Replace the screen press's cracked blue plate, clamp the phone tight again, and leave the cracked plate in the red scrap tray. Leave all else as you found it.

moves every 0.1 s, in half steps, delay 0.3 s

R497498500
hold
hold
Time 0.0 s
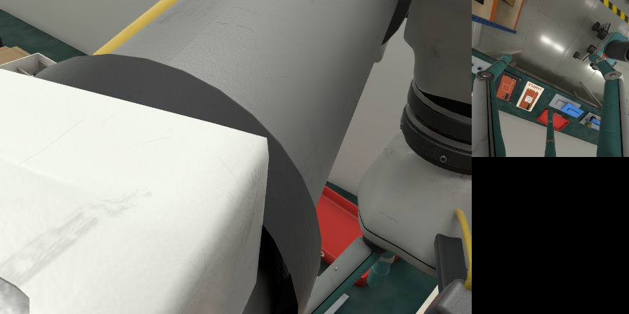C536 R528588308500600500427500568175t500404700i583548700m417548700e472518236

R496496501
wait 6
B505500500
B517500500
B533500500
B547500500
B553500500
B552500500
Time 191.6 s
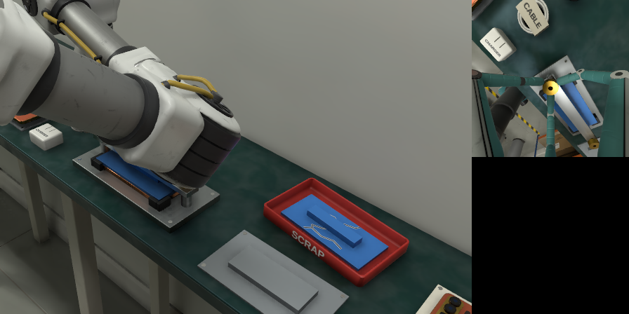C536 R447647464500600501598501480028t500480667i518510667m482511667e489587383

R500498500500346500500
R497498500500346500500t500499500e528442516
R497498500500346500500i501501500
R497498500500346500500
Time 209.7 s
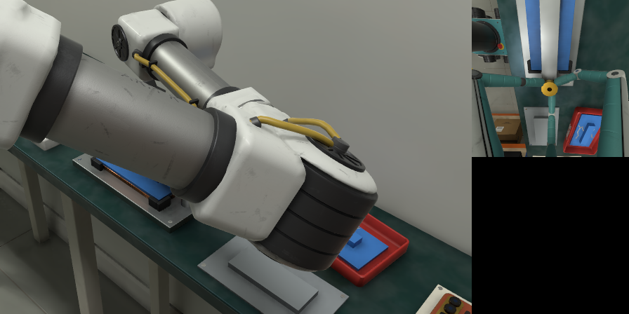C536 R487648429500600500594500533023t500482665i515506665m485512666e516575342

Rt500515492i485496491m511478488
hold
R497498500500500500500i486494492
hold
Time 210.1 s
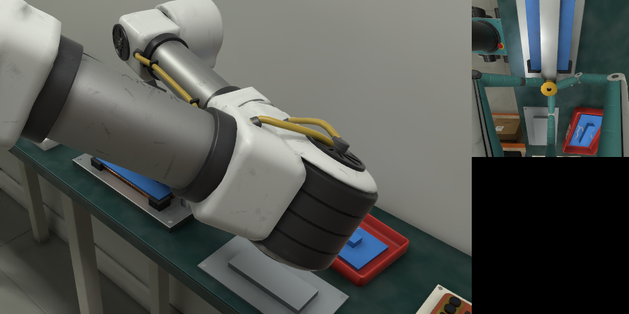C536 R487648429499600500594501534023t500481666i511512665m485511665e516575342

hold
Ri487494493
Rt500514492i488494493m512481489
Rt500507497i494497497m507492496
Rt500501500i499500500m500500501
Rt500499500i500501500m499500500
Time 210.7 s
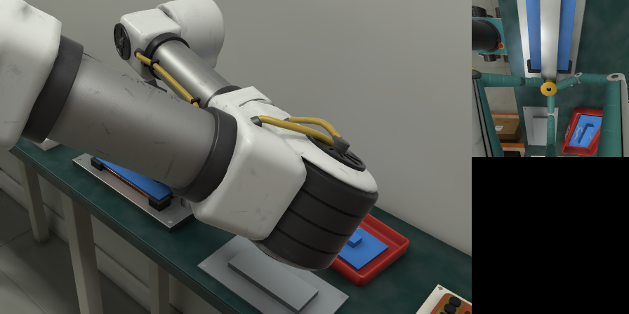C536 R488648429499600500594501534023t500481666i511511665m485511665e516574342

Rt500499500i501501500m498499500
Rt500498499m498499499
Rt500497500i502502500m497500500
Rt500496500i503502500m497501500
Rt500499500
Ri504501500m498500500
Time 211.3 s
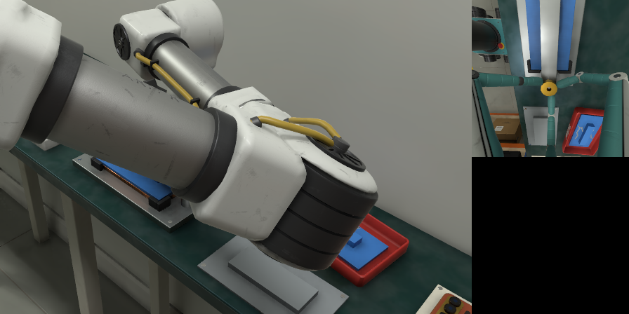C536 R487648429499600500594501534028t500478666i513512665m483513666e516574342

Rt500500501i505500501m498500501
Ri505499501
Rt500499501i503499501m499500501
Ri502499501
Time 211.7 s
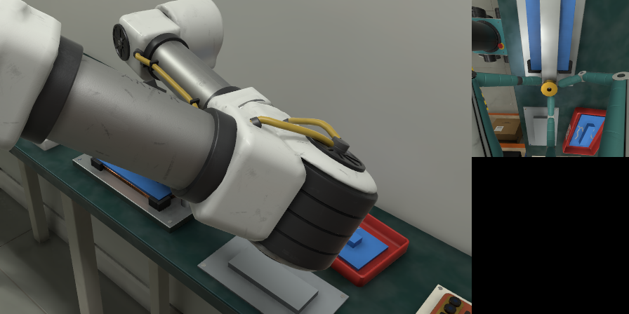C536 R487648429499600500594501534034t500476666i517514666m480513666e516575342

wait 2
R498474497t500496500i503502500m497501500
R496450495500496497500i504502500m496502500
R490418497500480497500
R480398500500458497500
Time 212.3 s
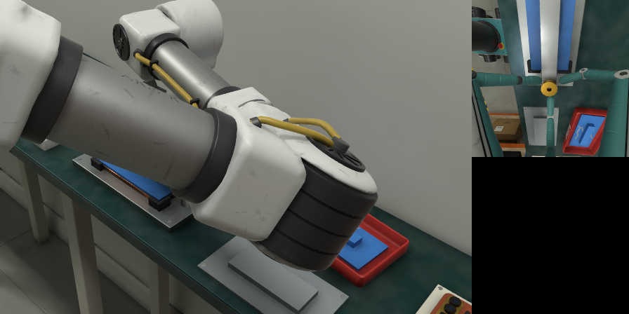C536 R487648429499600500594501534038t500475667i522513667m478513667e516574342

R464392503500444500500
R451396506500440500500
R445410505498444501500
R447424507497452500500e515450539
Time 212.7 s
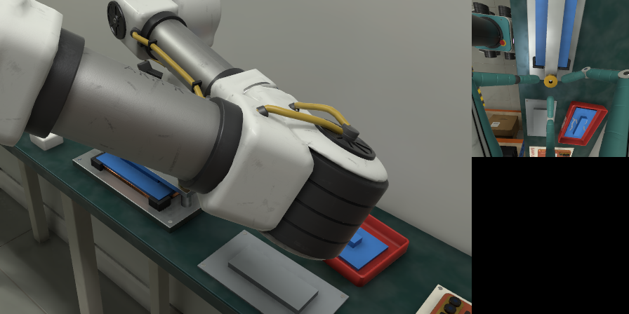C536 R486635429500600500589499546046t500471667i526515667m474515667e519569344

R455442505497462500500e517440535
R464458503499472498500e514448524
R476474501500482500500
hold
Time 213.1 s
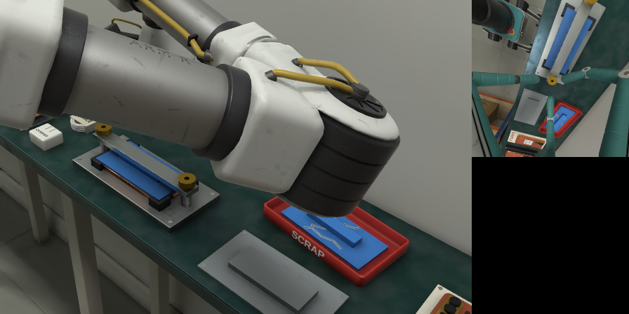C536 R479622429500600500573500569046t500471667i526515667m474515667e520564349

hold
hold
hold
hold
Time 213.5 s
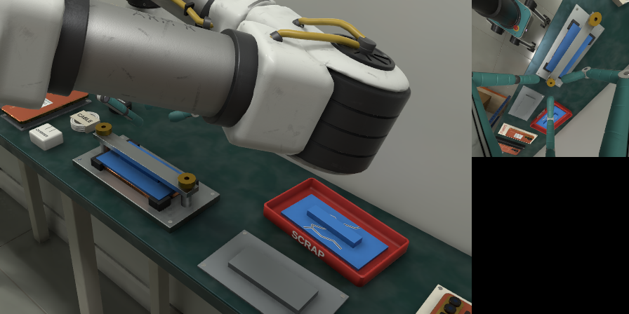C536 R474617430501600500563499577046t500471667i526515667m474515667e522557353

hold
hold
hold
hold
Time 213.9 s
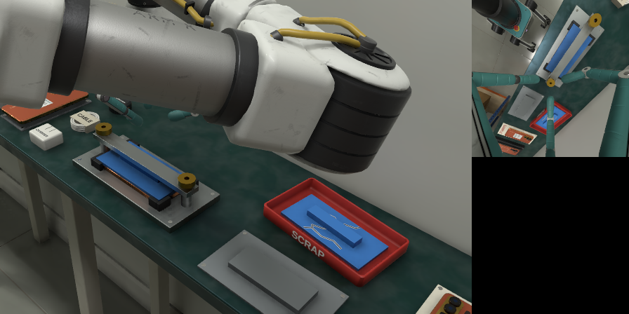C536 R474617430500600500563500578046t500471667i526515667m474515667e522557353

hold
hold
hold
hold
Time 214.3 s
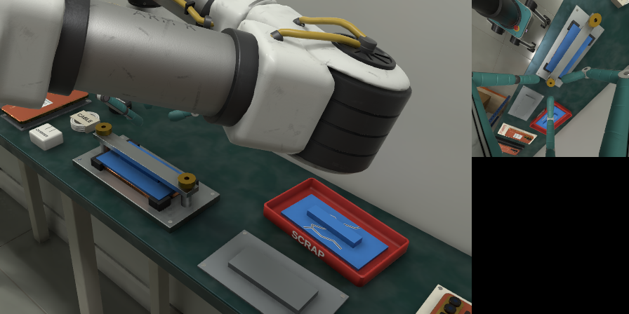C536 R474617430500600500563500578046t500471667i526515667m474515667e522557353

done
